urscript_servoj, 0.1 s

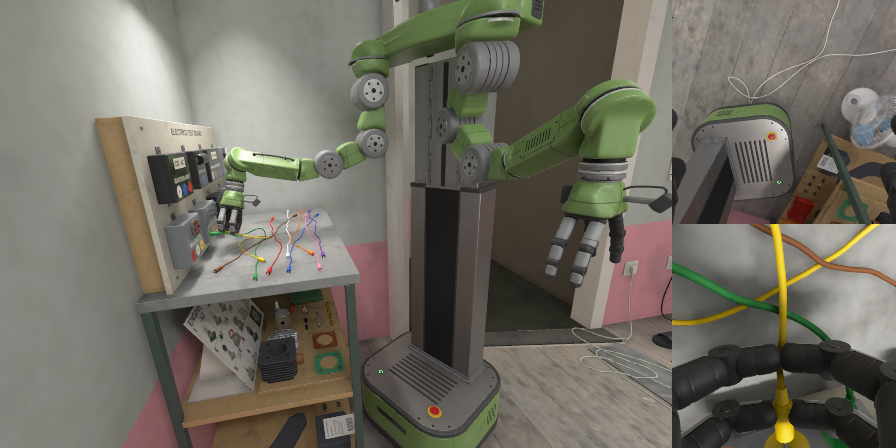R joints 29 0 58 45 50 -108 -49, 572 -396 902, 34 11 -94, 51 82 28, 0, tips 18 -8 130, 18 5 130, -18 9 129, -18 -11 129. L joints 61 -41 84 72 114 155 -135, 240 478 951, 0 -1 -100, 99 -14 0, 126, tips 18 74 147, 18 -74 147, -18 -74 147, -18 74 147. Torso joints 745. Base. Camera 876 598 1199, -58 -76 -28, -78 62 -7
servoj([0.5103, -0.0048, 1.0141, 0.7913, 0.8700, -1.8845, -0.8614]) # right
rq_move(255) # right
set_thumb([0.018, -0.008, 0.130]) # right
set_index([0.018, 0.005, 0.130]) # right
set_middle([-0.018, 0.009, 0.129]) # right
set_ring([-0.018, -0.011, 0.129]) # right
servoj([1.0596, -0.7074, 1.4631, 1.2560, 1.9880, 2.7094, -2.3580]) # left
rq_move(0) # left
set_thumb([0.018, 0.074, 0.147]) # left
set_index([0.018, -0.074, 0.147]) # left
set_middle([-0.018, -0.074, 0.147]) # left
set_ring([-0.018, 0.074, 0.147]) # left
set_torso([0.745])
set_base([0.000, 0.000, 0.0000])

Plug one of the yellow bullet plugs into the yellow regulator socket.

servoj([0.5088, 0.0082, 1.0052, 0.7834, 0.8656, -1.8773, -0.8641]) # right
set_thumb([0.018, 0.011, 0.116]) # right
set_index([0.018, -0.022, 0.107]) # right
set_middle([-0.018, -0.016, 0.109]) # right
set_ring([-0.018, 0.014, 0.110]) # right
servoj([1.0559, -0.7051, 1.4621, 1.2545, 1.9866, 2.7097, -2.3550]) # left
set_base([0.000, 0.000, -0.0001])
